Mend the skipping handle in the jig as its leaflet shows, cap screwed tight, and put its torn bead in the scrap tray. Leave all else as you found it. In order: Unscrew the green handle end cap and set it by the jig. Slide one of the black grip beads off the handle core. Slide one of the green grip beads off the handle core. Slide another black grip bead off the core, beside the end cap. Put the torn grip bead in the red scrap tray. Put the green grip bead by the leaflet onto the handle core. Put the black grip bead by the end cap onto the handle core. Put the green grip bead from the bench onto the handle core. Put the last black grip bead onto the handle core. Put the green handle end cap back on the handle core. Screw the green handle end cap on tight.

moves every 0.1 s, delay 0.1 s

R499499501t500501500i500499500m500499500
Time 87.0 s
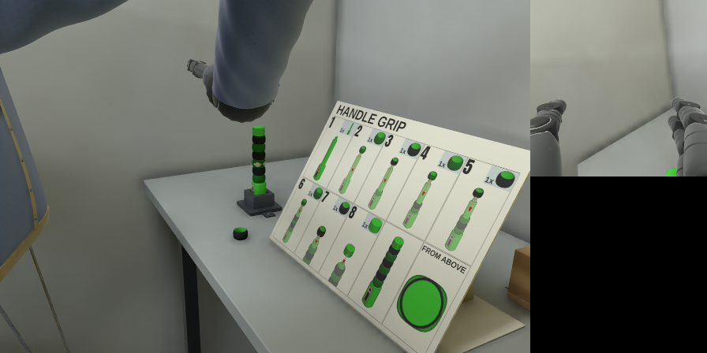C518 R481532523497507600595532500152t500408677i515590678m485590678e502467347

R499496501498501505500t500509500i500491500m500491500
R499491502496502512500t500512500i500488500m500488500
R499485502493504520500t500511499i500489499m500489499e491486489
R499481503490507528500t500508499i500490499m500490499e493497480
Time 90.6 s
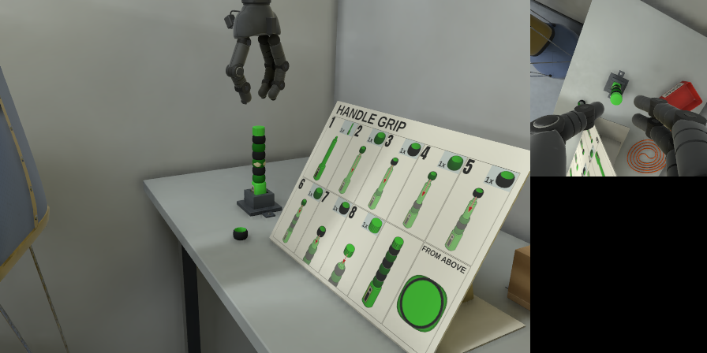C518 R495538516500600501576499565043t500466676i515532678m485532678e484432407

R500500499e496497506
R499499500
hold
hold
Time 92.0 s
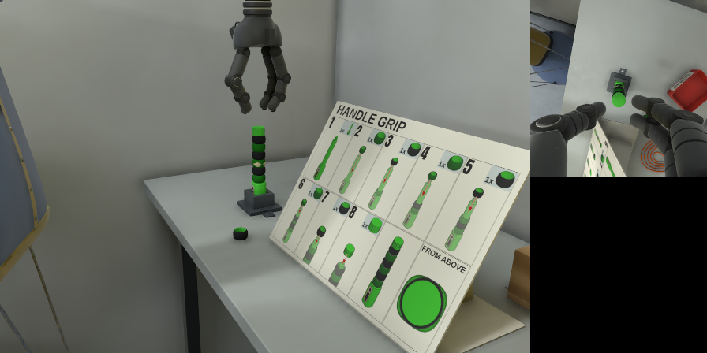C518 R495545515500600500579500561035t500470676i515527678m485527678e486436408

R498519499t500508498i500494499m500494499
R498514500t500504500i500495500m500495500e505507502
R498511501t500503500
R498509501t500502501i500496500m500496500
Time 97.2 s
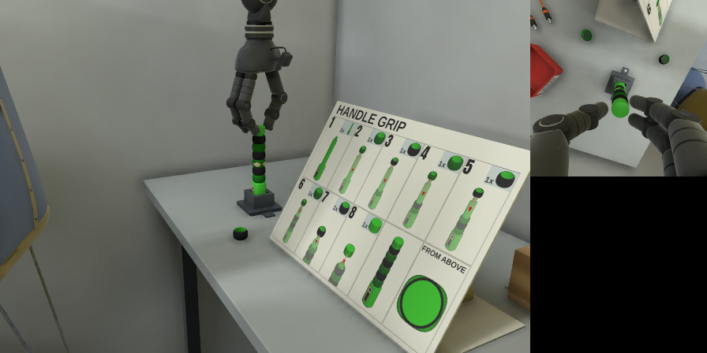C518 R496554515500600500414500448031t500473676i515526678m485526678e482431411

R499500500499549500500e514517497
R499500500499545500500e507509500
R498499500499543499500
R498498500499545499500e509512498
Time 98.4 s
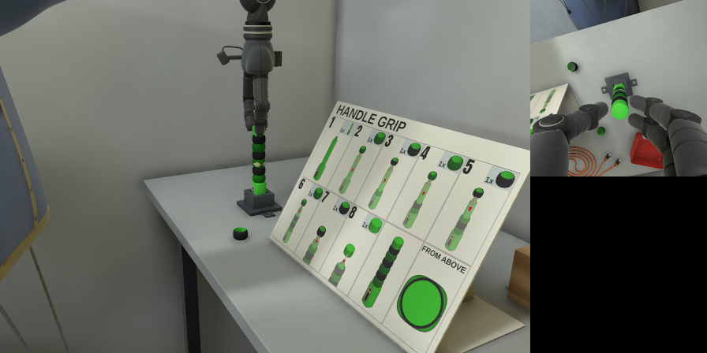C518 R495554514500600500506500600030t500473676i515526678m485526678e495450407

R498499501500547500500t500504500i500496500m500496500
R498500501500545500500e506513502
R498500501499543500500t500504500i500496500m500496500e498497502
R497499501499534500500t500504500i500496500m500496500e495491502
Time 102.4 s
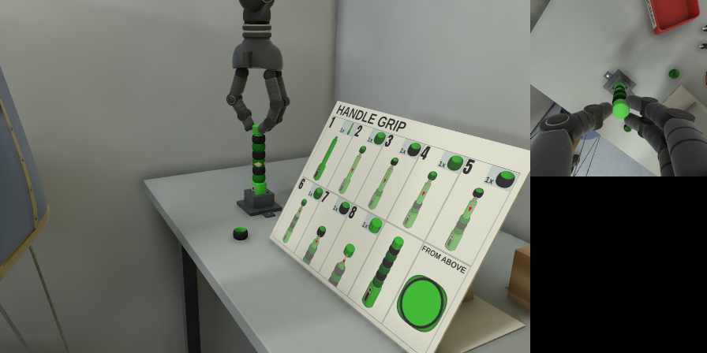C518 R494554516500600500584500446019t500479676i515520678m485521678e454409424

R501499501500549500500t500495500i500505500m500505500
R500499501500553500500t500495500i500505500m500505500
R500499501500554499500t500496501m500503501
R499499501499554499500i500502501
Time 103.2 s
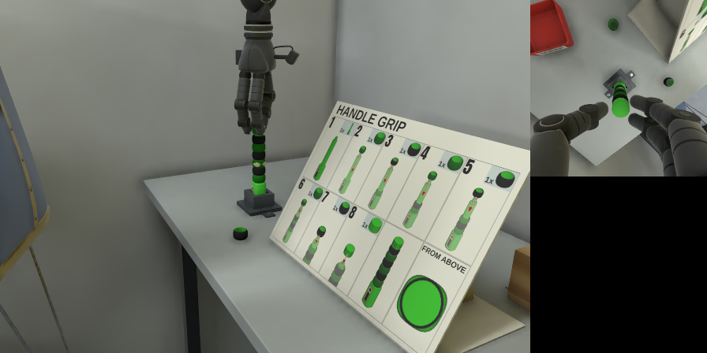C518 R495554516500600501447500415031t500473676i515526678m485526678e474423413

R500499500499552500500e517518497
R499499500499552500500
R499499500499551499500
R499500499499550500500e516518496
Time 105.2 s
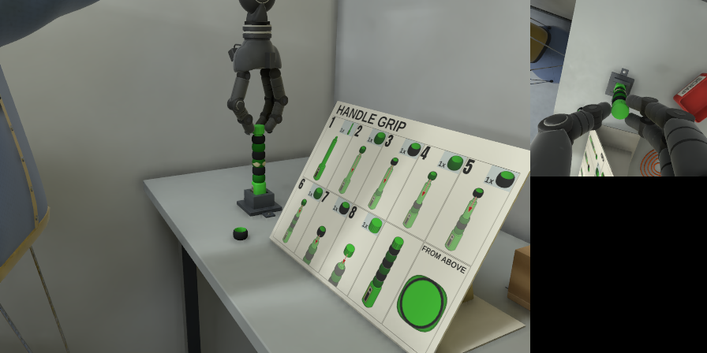C518 R494554515500600500580500560019t500478677i515519679m485520679e497453407

Rt500507497i500494497m500494497
Rt500517493i500488495m500488495
Rt500527488i500483492m500482492
R499498500500487500500i500483492
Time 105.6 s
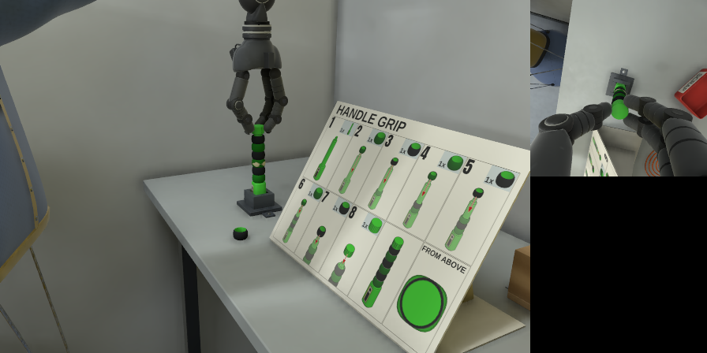C518 R494554515500600500580500560015t500480676i515517678m485518678e497453407

R499498500500468500500i500481492m500480492
R500499500500456500500e493487500
R500499500500452500500t500524489i500482493
R500499500500451500500
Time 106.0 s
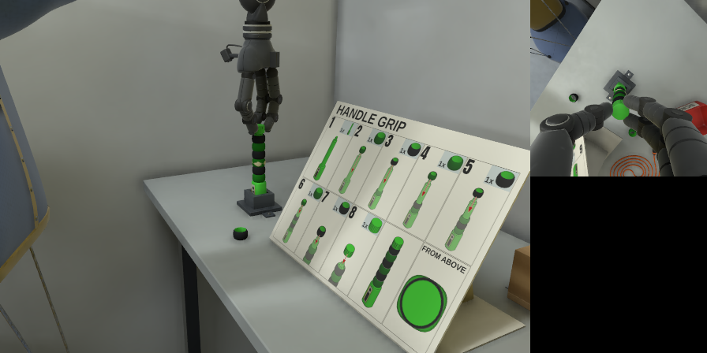C518 R495554514500600500534500594014t500481676i515516677m485518678e494448407

R501499500500450500500e491485501
R501499500500450500500
R500498501501450500500
R500498501501450500500e490485502
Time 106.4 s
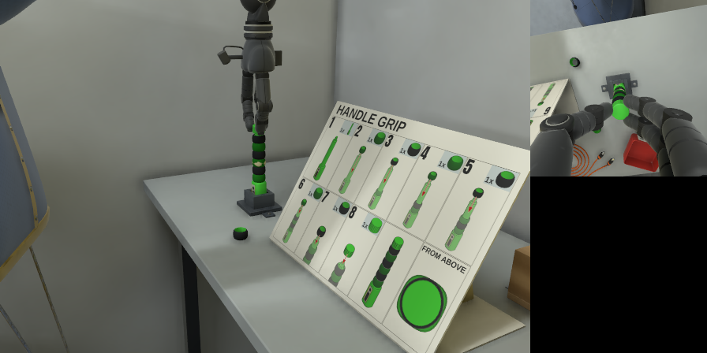C518 R495554515500600500461500592014t500481676i515516678m485518678e490442408

R501499501500450500500
R500499501500450500500e487483505
R499498501500451500500
R499499501501450500500
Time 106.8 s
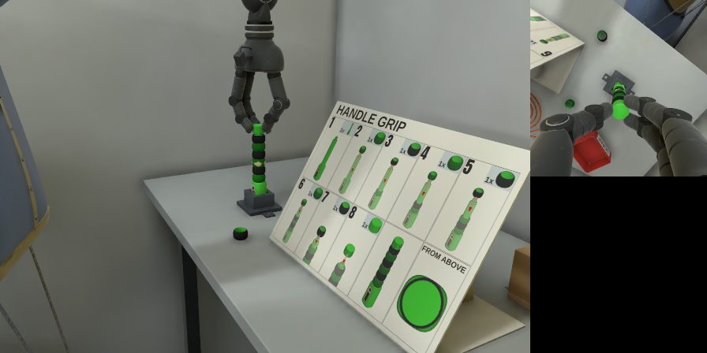C518 R496554515500600500409500541014t500481676i515516678m485518678e484434410

R499499502501449500500e485484505
R499498502500448500500
R498498502500448499500
R499499502501448500500e484484506
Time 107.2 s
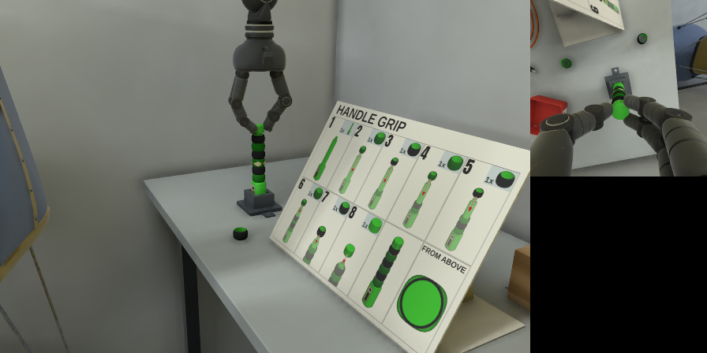C518 R496554515500600499406500465014t500481676i515516678m485518678e477426413

R498498501501448500500
R498498501500448500500
R498498501500449500500
R498498501501449500500e481485508
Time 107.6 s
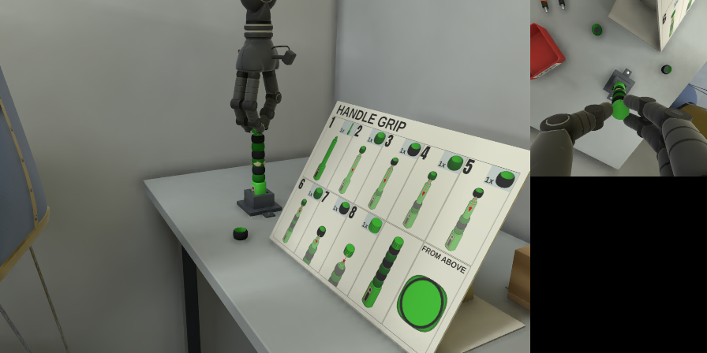C518 R495554516500600499458499409014t500481676i515516678m485518678e469419417

R498499500501448500500
R498498500501446500500
R497498500500446501500e478486511
R497499499500446500500
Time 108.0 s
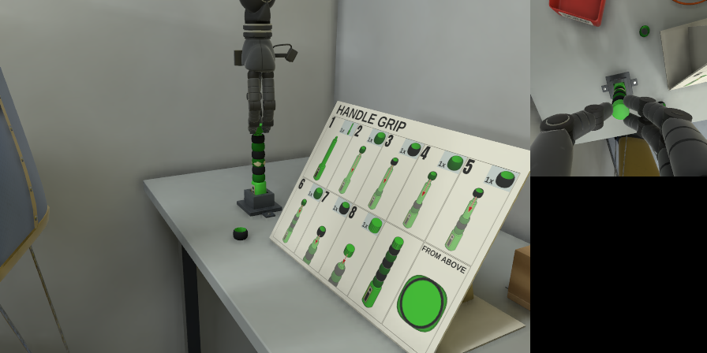C518 R495554516500600499536499407014t500481676i515516678m485518678e459412421

R498498499501447500500t500520491i500486494m500484493
R498498499501452501500t500508497i500494498m500494498e495497502
R499499500500462501500t500499500i500501500m500501500e511506494
R500499500500490500500t500498500i500502500m500502500
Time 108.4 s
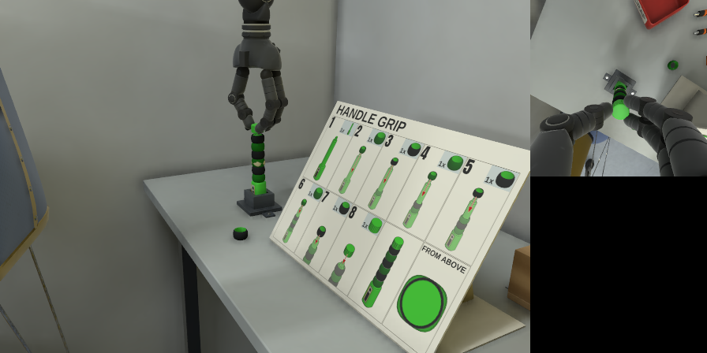C518 R494553516500600500587500452016t500479676i515517678m485519678e455410423

R499499500500521500500t500497500i500503500m500503500
R499499501500541500500t500497500i500503500m500504500
R500499502500550499500t500494500i500508500m500506500
R500499501500553499500t500496500i500506500m500504500
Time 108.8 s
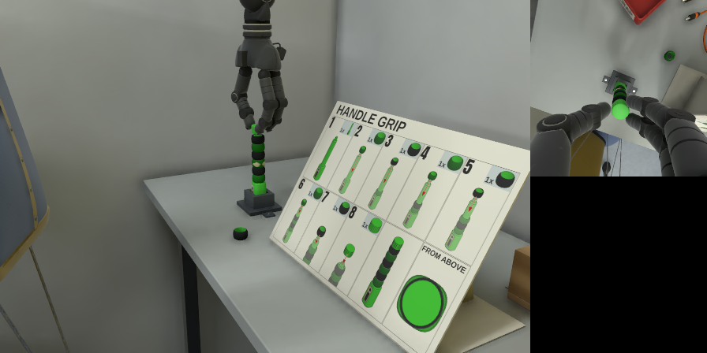C518 R495553516500600500553500415025t500475676i515522678m485524678e463415419

R500499501500553500500
R500499500499552500500
R500500500499552500500
R500499501499552500500e520518494
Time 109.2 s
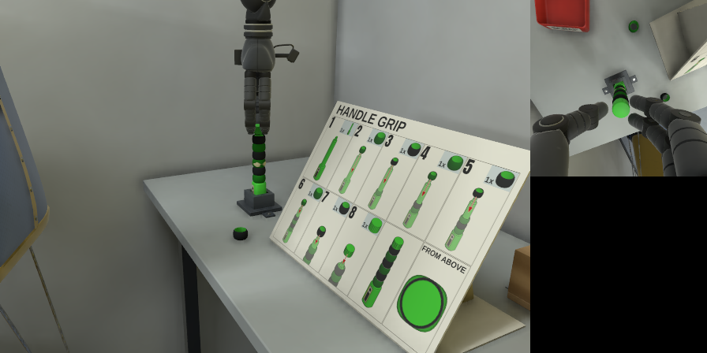C518 R495553516500600500477500403031t500473676i515526678m485526678e474423414

R500499500500552500500
R499499500499552499500
R500500499499552500500e516519497
R500500500499551500500
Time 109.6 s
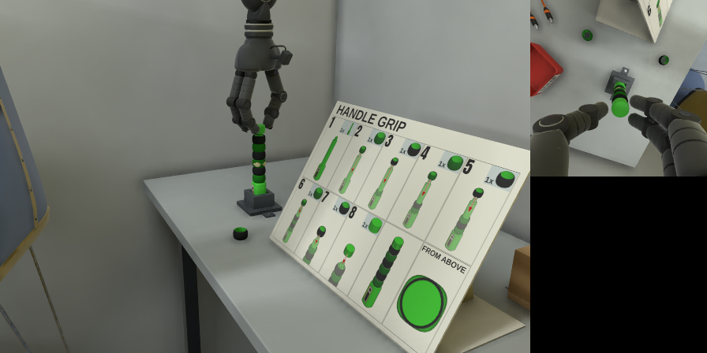C518 R496553515500600500415500447031t500473676i515526678m485526678e481430411

R499499499499549500500
R498499500500546500500e509510498
R499500499500544500500
R498499500499545499500e509512499
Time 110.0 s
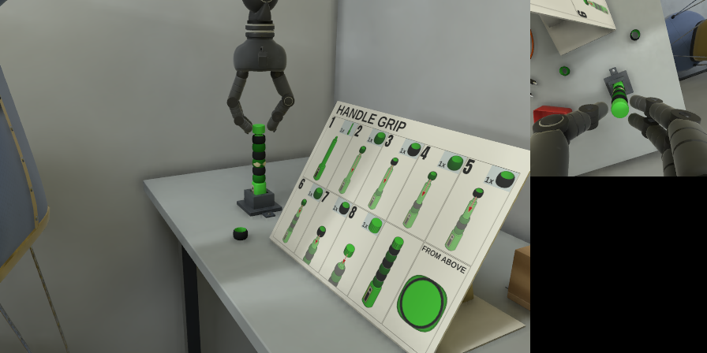C518 R496553515500600500401500515031t500473676i515526678m485526678e486436409

R498500500499547500500
R498499500499549500500e512517498
R499499499500550500500
R498499500500549500500e511517498
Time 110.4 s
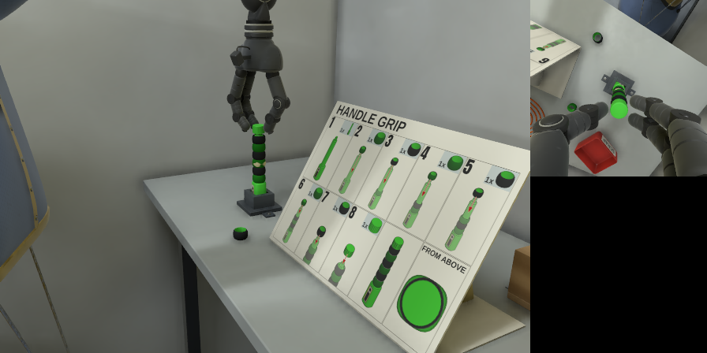C518 R495553515500600500436500577031t500473676i515526678m485526678e491443407

R498500499499549500500
R497499500499550500500
R498499501500549500500e509515500
R498500501500548500500
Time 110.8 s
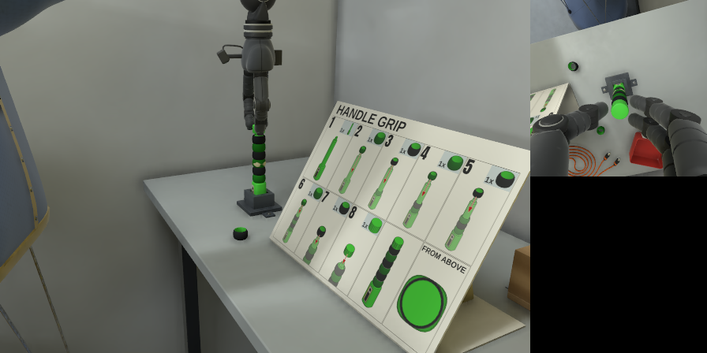C518 R495554514500600500505500600031t500473676i515526678m485526678e495449407

R497499501499548500500t500503500i500496500m500495500
R497500501499546500500t500504500i500495500e506513502
R498499502500543500500i500495500m500495500e498496502
R498499501500537499500t500504500i500495500m500494500e496493501
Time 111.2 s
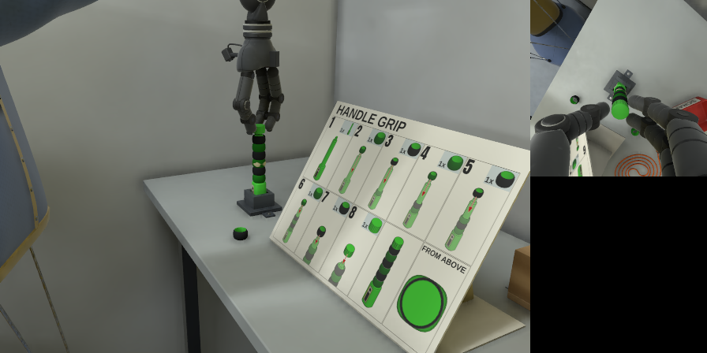C518 R495554515500600500567500574023t500476676i515522678m485522678e497452407

R498498501500521500500t500504500i500495500m500495500
R498500500500507500500t500504500i500495500m500494500
Rt500501500i500499500m500498499
Rt500510496i500492497m500491496
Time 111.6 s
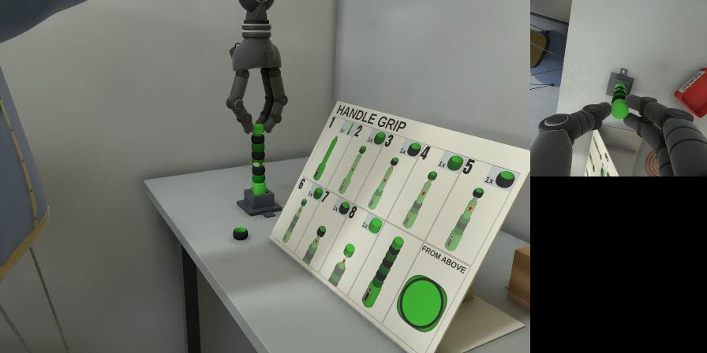C518 R494554515500600500580500559018t500478677i515518678m485518679e496452407

R499499501t500520491i500486494m500484493
R499499501500488500500t500525488i500481492m500480492
R500499500500469500500e495491500
R500499499500455500500m500480492
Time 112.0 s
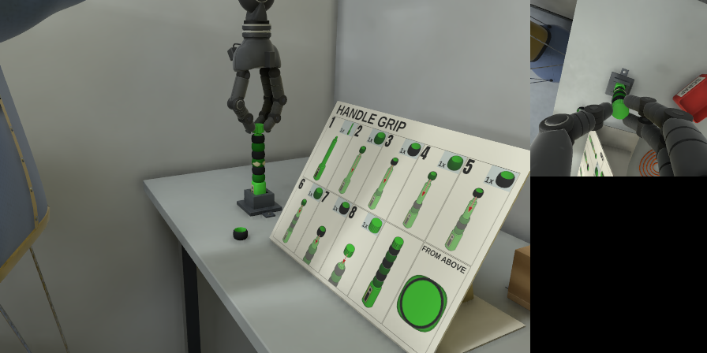C518 R495554514500600500566500575014t500481675i515516677m485517678e495450407

R500498500500450500500t500523490
R500498500500450500500e491485501
R500498500500450500500
R500498501500450500500e490484502
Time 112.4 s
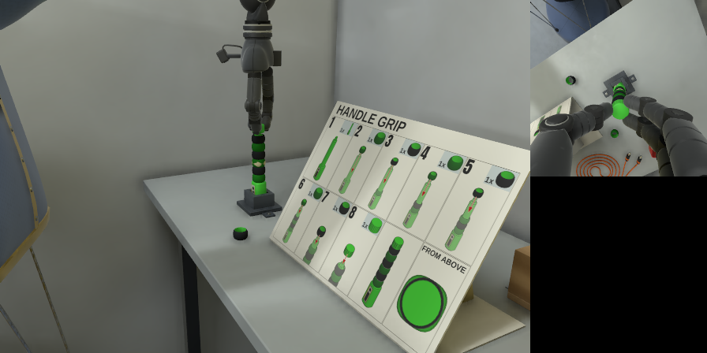C518 R495554514500600500497500600014t500481675i515516677m485517678e491443408

R500498501500450500500
R500498501500451500500e488484503
R500498501500451500500
R500498501500450500500e487483503
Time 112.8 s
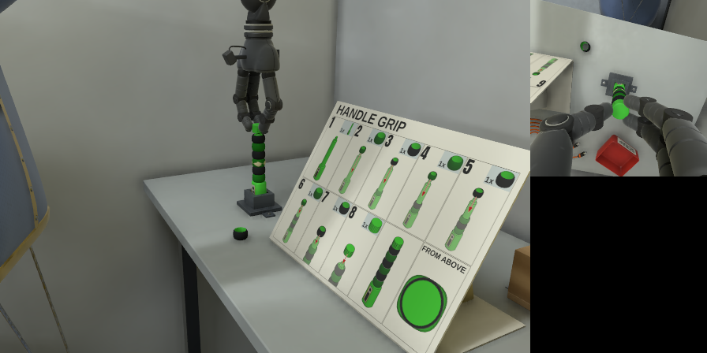C518 R495553515500600499430500572014t500481675i515516677m485517678e486436409

R500498501501450500500
R499498502501450500500e486484504
R499498502500449500500
R499498501500448500500
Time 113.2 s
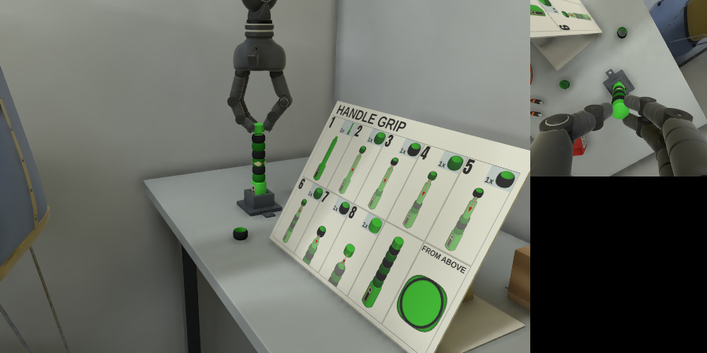C518 R496553515500600500400500504014t500481675i515516677m485517678e479428412

R499498501501448500500e483483506
R499498501501448500500
R498498501500448500500
R498498502500448500500
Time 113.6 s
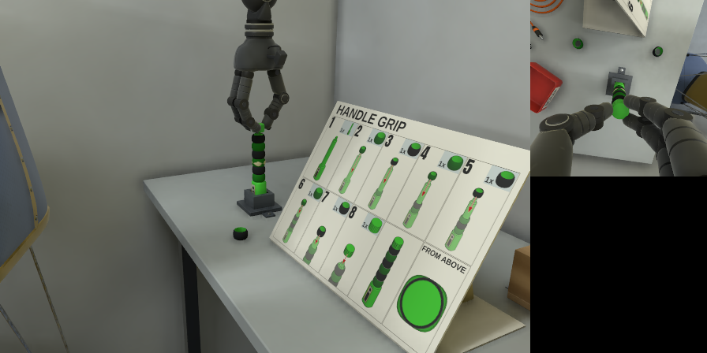C518 R495553515500600499427500432014t500481675i515516677m485517678e471421415

R498498502501448500500e480484509
R498498501501448500500
R497497500501448500500
R498497499501447500500
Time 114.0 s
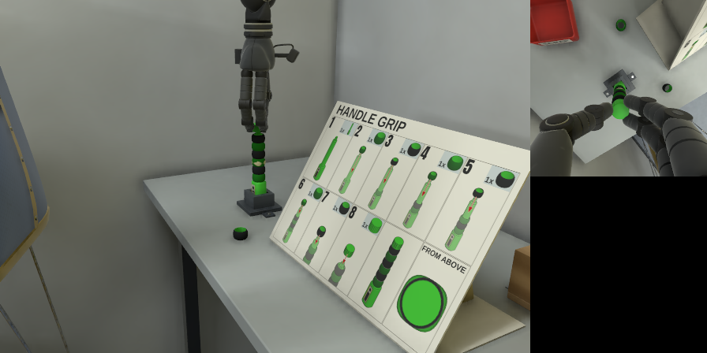C518 R495553516500600500496500400014t500481675i515516677m485517678e462414420

R498498500500447500500e477486512
R498498500500452500500
R498497500500457500500
R498499499501459501500e496498501
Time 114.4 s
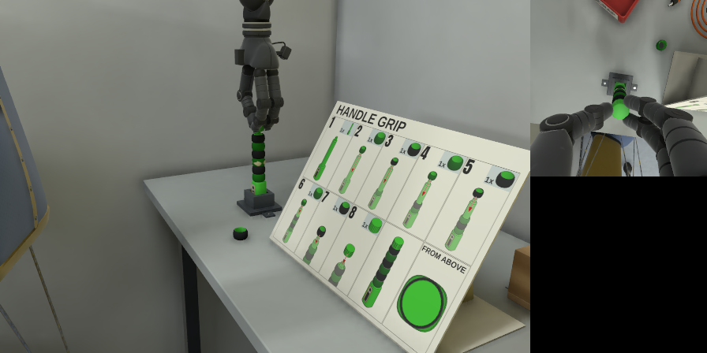C518 R494553516500600499564499423014t500481675i515516677m485517678e452408425

R498499499501459501500e500500499
R500499498500459500500e504502498
R499498499500459500500
R498499499500459500500e502501499
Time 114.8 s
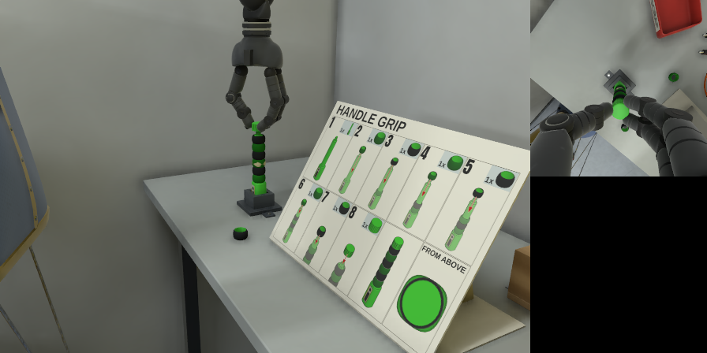C518 R494552515500600500597500474013t500481675i515516677m485517678e451408424

R498499499500459500500
R499497499500467500500e502501499
R499495500500483500500e507503495
R499494500e508504494
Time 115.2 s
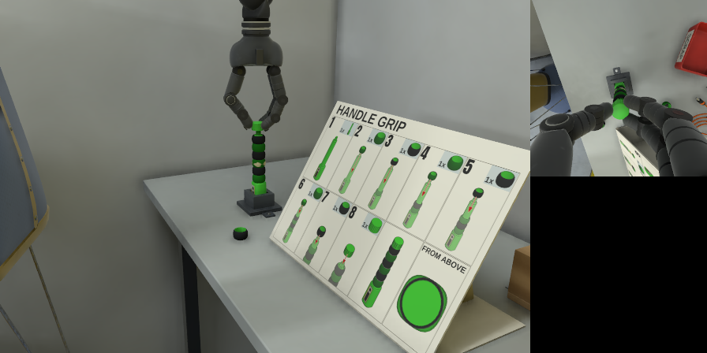C518 R494552515500600500598500520013t500481675i515516677m485517678e452407423

R499497500
hold
hold
Re507503499
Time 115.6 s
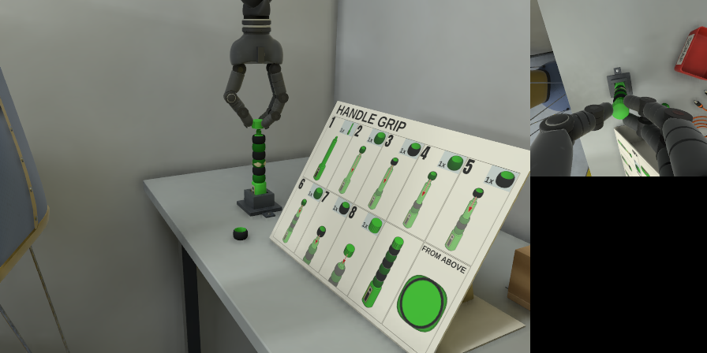C518 R494551515500600500598500520013t500481675i515516677m485517678e452408422

Re516508494
Re522512490
R500499500e524515489
Re523516490
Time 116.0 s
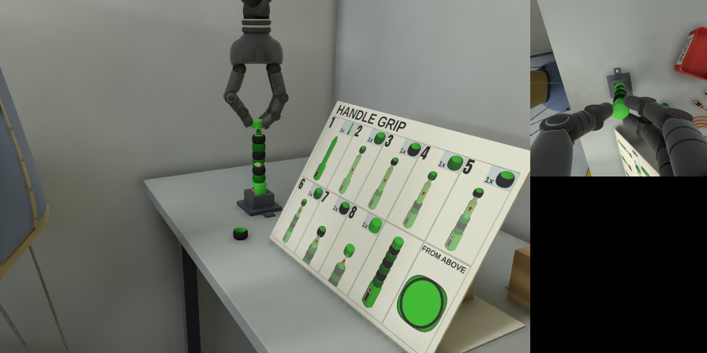C518 R494551515500600500598500520013t500481675i515516677m485517678e460412418

Re523517491
Re523518491
Re523519492
R499498501e522519494
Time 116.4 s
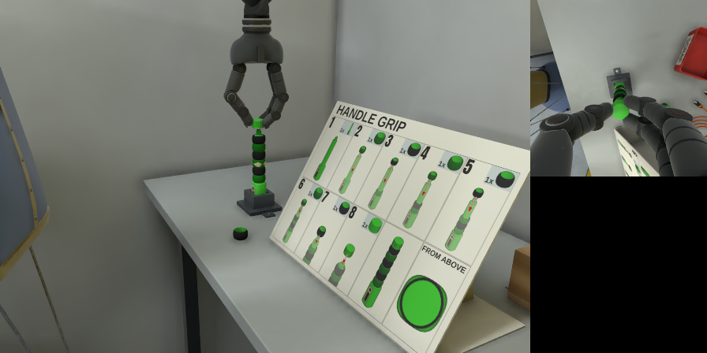C518 R494551515500600500598500520013t500481675i515516677m485517678e470419414

R502489508500501500500e510510502
R505480517500504500500e497501512
R508484529499508500500e495505525
R512498535499510499500
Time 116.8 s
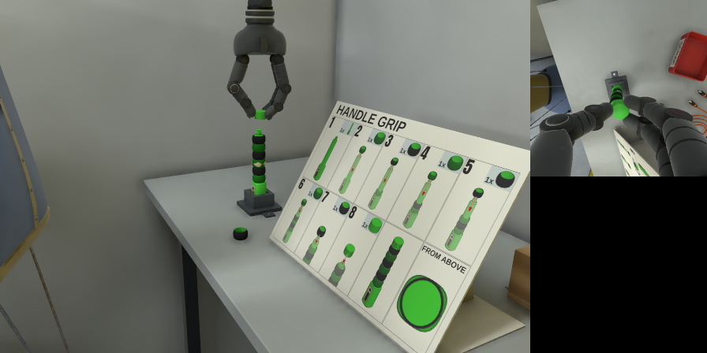C518 R497545521500600500599500513013t500481675i515516677m485517678e471422418

R511521530500511499500
R507539519500510500500
R504547512500510500500
R503548510500510499500
